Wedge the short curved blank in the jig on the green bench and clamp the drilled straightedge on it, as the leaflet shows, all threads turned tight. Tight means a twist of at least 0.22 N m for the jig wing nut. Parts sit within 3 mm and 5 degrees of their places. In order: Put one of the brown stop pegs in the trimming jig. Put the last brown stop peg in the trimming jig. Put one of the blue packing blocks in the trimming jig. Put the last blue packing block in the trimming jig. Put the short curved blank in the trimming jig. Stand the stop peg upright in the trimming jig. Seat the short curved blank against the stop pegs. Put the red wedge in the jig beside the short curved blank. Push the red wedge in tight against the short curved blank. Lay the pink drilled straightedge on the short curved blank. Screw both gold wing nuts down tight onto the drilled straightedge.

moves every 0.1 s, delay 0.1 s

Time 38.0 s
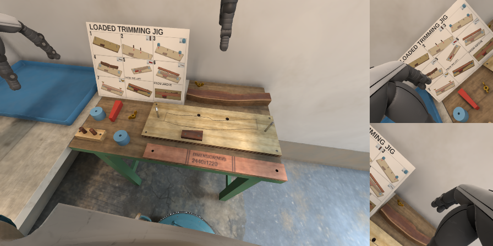C554 R526533333500600500516500599096t515488623i521606624m504606625e588502283 L419549323500600500483500401096t515512623i521394624m504394625e374547262

hold
B499500494
B497501479
B494502463
B492503456
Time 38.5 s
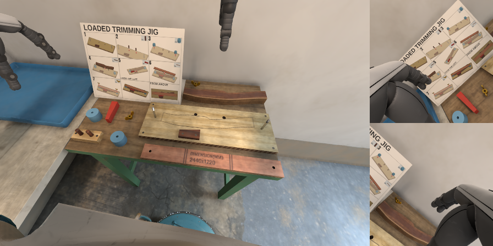C554 R526533333500600500516500599096t515488623i521606624m504606625e589502283 L419549323500600500483500401096t515512623i521394624m504394625e374547262

B493502461
B496501476
hold
hold
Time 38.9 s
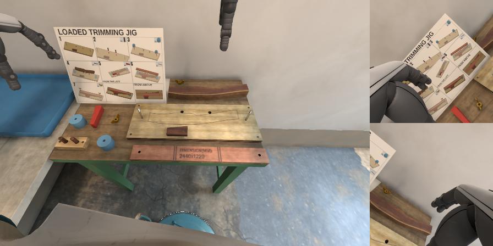C554 R526533333500600500516500599096t515488623i521606624m504606625e588502283 L419549323500600500483500401096t515512623i521394624m504394625e374547262

hold
hold
hold
hold
hold
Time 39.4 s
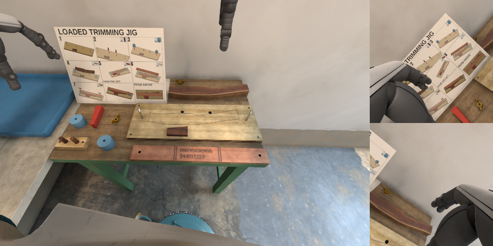C554 R526533333500600500516500599096t515488623i521606624m504606625e588502283 L419549323500600500483500401096t515512623i522395624m504394625e374547262

hold
Li501500500
Li502500500m501500500
Lm502500500
Li502500500
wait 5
Ri501500500
Ri502500500m501500500
Rm502500500
Rm502500500
Ri501500500
hold
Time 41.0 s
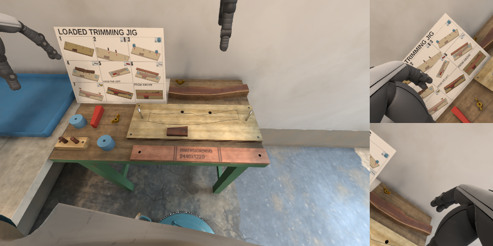C554 R526533333500600500516500599096t515488623i524605624m506606625e588502283 L419549323500600500483500401096t515512623i524395624m506394625e374547262

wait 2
L496510497500501500500t500495501i500508501m500506500
L492523494500502500500t500490501i500514501m500511500e508538499
L489538492500502500500t500488501i500514500m500512500e509547486
L487547490500503500500t500487500i500511500m500512500e508545471
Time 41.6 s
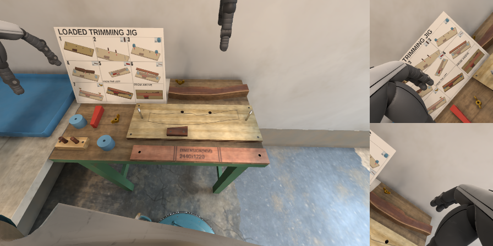C554 R526533333500600500516500599096t515488623i524605624m506606625e588502283 L417555322500600500481500402085t515504624i524406626m506402625e377561260

L486551489500503500500t500488500i500512500m500512500e508540461
L485551489499503501500t500488500i500513500m500512500e510535458
L486551490499503501500t500488500i500512500m500512500e516535461
L487552490500503501500t500489500i500505500m500511500e521535463
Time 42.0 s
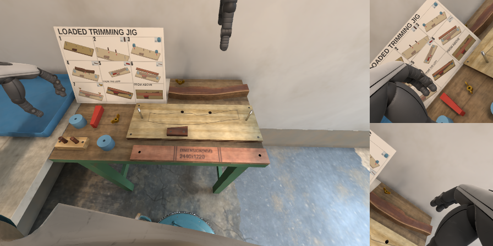C554 R526533333500600500516500599096t515488623i524605624m506606625e589502283 L411577317500600500477500403055t515489624i524422625m506417625e382577243

L487552490500503500500t500492500i500503500m500505500
L487550490500503500500t500497500m500504500
L490541492t500501500m500501500
L493530494500501501500t500495499i499504499m500504499
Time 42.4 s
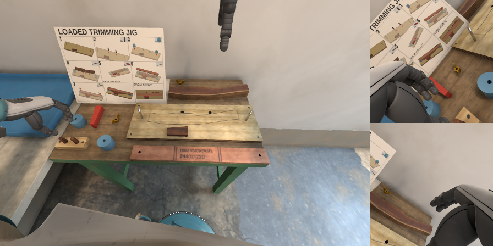C554 R526533333500600500516500599096t515488623i524605624m506606625e589502283 L406598313500600500473500404040t515481625i524426625m506426625e391588229

L497516497t500499500i500501500m501501500
Lt500495500i500502500m500502500
Lt500501500i500498500m500499500
Li500499500m500499500
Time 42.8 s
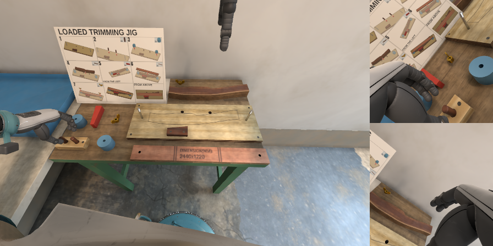C554 R526533333500600500516500599096t515488623i524605624m506606625e588502283 L405604312500600500472500404036t515478624i524427625m506427625e393590227

hold
hold
L500506501t500496500i500504500m500505500
L500513501
L501517501t500496500i500504500m500505500
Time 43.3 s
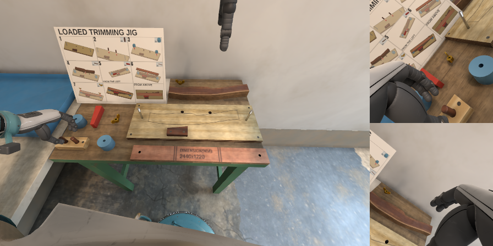C554 R526533333500600500516500599096t515488623i524605624m506606625e588502283 L405607312500600500472500404031t515477624i524430625m506430625e394590226

L501516501500501500500t500496500i500504500m500505500
L500514500i500504500m500505500
L500511500t500497500i500504500m500505500
L500506500t500496500i500504500m500505500
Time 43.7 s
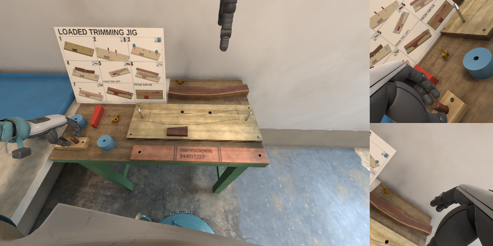C554 R526533333500600500516500599096t515488623i524605624m506606625e588502283 L405613312500600500471500404022t515473624i524435625m506436625e396592224

Li500504500m500505500
Lt500496500i500505500m500505500
Lt500496500i500505500m500505500
Lt500496500i500505500m500505500
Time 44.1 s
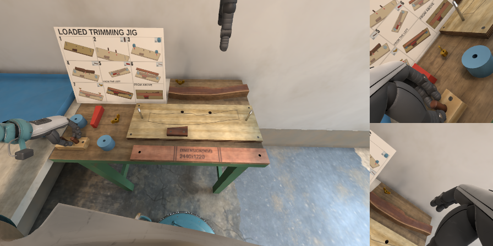C554 R526533333500600500516500599096t515488623i524605624m506606625e588502283 L405613313500600500472500404012t516468624i524440625m506442625e396592224

Lt499496500i500505500m500505500
Lt499498500i500505500m500505500
Lt500498499i500501499m500501499
Lt501492498i499502499m500502498
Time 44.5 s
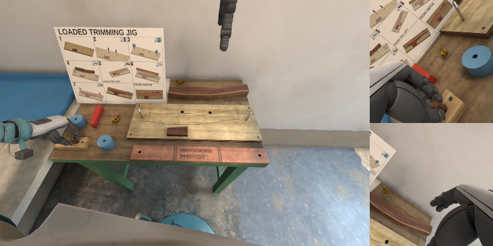C554 R526533333500600500516500599096t515488623i524605624m506606625e588502283 L405613313500600500472500404007t515468625i524444626m506446626e396592224

Lt502487496i499504498m500504497
Lt501487496i499505498
Lt501488496i499507497m499506497
L500498500
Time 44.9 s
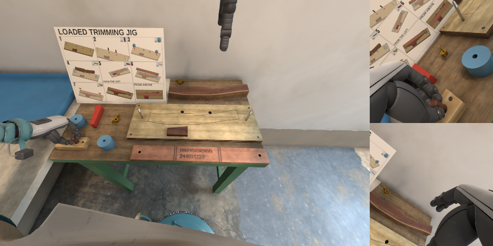C554 R526533333500600500516500599096t515488623i524605624m506606625e588502283 L405613313500600500471500404005t516465624i524443625m506446625e396592224

L500488500i498507498
L503477501m500504499
L520477506
L539484511
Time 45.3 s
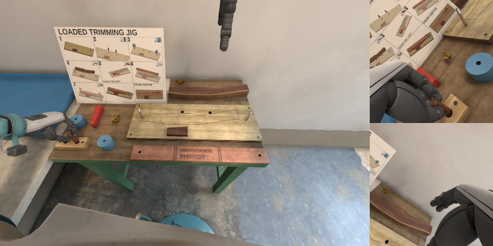C554 R526533333500600500516500599096t515488623i524605624m506606625e589502283 L408606314500600500471500404004t516464624i524443626m506448624e393590228

L549491514i498509497
L552495514
L553497514500500499500e505505538
L553498515e511508541
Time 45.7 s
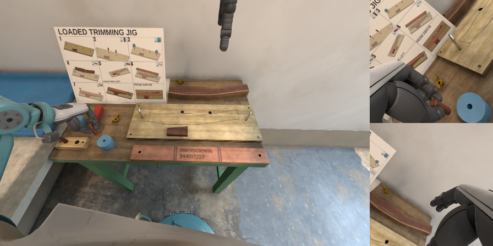C554 R526533333500600500516500599096t515488623i524605624m506606625e588502283 L430603319499600500472500404003t516464624i524443626m506448625e393591242

L552499515e516509543
L553500514e522510543
L553501514e529511541
L553501514e535511539
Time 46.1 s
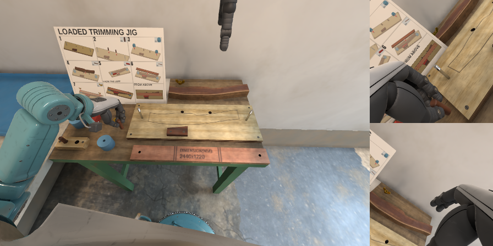C554 R526533333500600500516500599096t515488623i524605624m506606625e588502283 L452603326500600500472500404003t516464624i524443626m506448625e402595260

L553501514
L553501514
L553502514
L552502514500500499500
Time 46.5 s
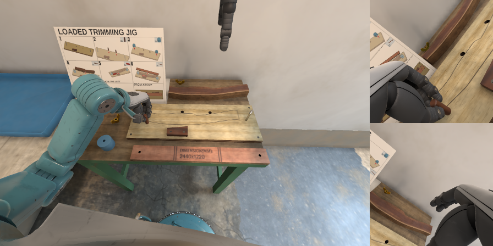C554 R526533333500600500516500599096t515488623i524605624m506606625e588502283 L474603332499600500472500404003t516464624i524443626m506448625e419598275

L552502514
L552502514
L553502514
L553502514e533487523
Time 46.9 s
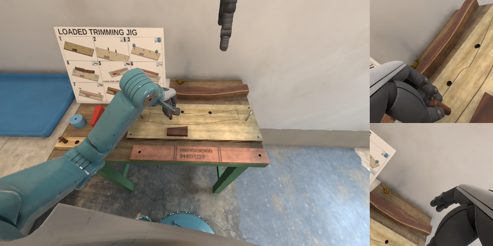C554 R526533333500600500516500599096t515488623i524605624m506606625e588502283 L496604338500600499472499404003t516464624i524443626m506448625e438597284

L553502514e524478529
L552502514e522472530
L551503514e526471526
L549504514e532477517
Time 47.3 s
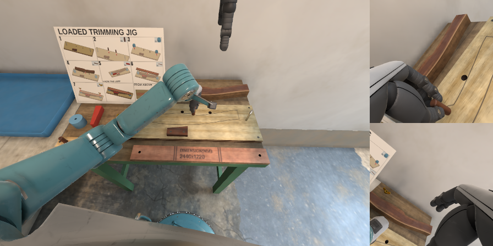C554 R526533333500600500516500599096t515488623i524605624m506606625e588502283 L519605344499600500472500404003t516464624i524443626m506448625e449586296

L541504511m500502499e532485508
L530504508
L516502504
hold
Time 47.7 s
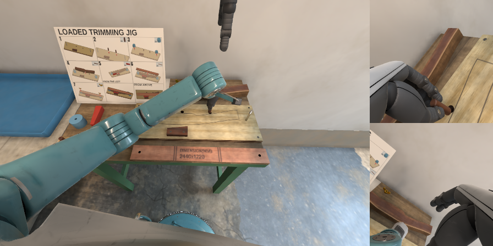C554 R526533333500600500516500599096t515488623i524605624m506606625e588502283 L532607348500600500472500404004t516464624i524443626m506448625e460581299

hold
hold
Li498510496
hold
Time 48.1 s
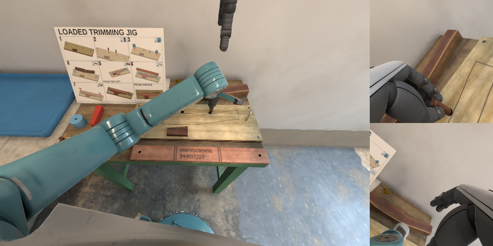C554 R526533333500600500516500599096t515488623i524605624m506606625e588502283 L532607348500600500472500404004t516464624i524443626m506448625e460582298

L499502501501500500500
L499503501502500499500
L499504501503500499500
L499504501503500499500
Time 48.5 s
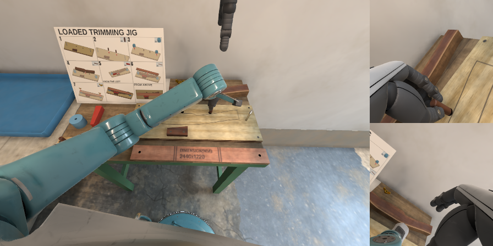C554 R526533333500600500516500599096t515488623i524605624m506606625e588502283 L532608348501600503472503404003t516464624i525444625m506448625e459583298

L499504501503500499500
L499504501503500499500
L499504500
L500505500501500500500
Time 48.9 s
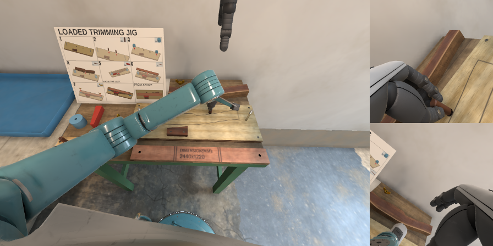C554 R526533333500600500516500599096t515488623i524605624m506606625e589502283 L531609349502600506472507404003t516464624i525444625m506448625e458584297

L500505500
L500505500
L500504500
L500505500
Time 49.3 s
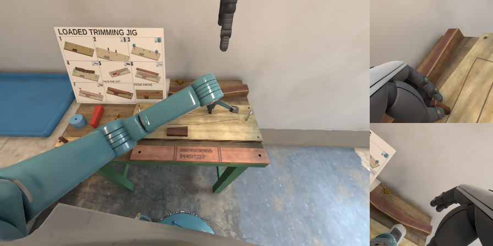C554 R526533333500600500516500599096t515488623i524605624m506606625e588502283 L532611349502600507472507404003t516464624i525444625m506448625e457585296

L500505500
L500505500
L500505500
L500505500
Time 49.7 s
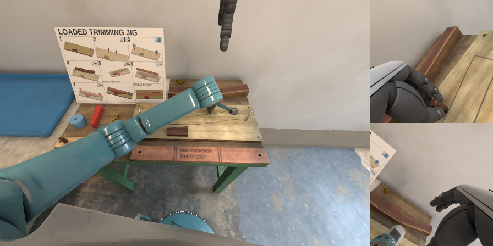C554 R526533333500600500516500599096t515488623i524605624m506606625e588502283 L532613349502600507472507404003t516464624i525444625m506448625e457586296

hold
hold
Lt501492497i497507497m500501499
Lt500497499i499502499m500501500
Lt500501500i500499500m500499500
